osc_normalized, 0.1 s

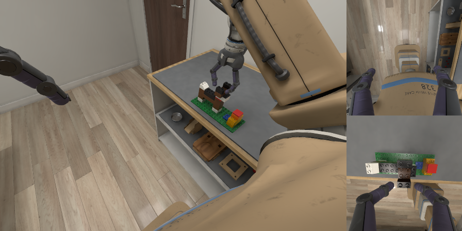R 336 -485 166, 1 2 -100, -100 -1 -1, 45, tips 0 -31 146, 0 31 147. L 278 51 400, 0 0 -100, 0 -100 0, 126, tips 0 75 146, 0 -74 147. Base. Head -38 48. Camera 88 -51 511, 53 -41 -74, -62 -79 0

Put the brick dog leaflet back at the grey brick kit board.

[0.000, 0.000, 0.035, 0.000, 0.000, 0.000, 0.28, 0.000, 0.000, 0.000, 0.000, 0.000, 0.000, 0.000, 0.000, 0.000, 0.000, 0.000, 0.000, -1.00, 0.000, 0.000, 0.000, 0.000, 0.000, 0.000, 0.000, 0.000, 0.000, 0.000, 0.000]
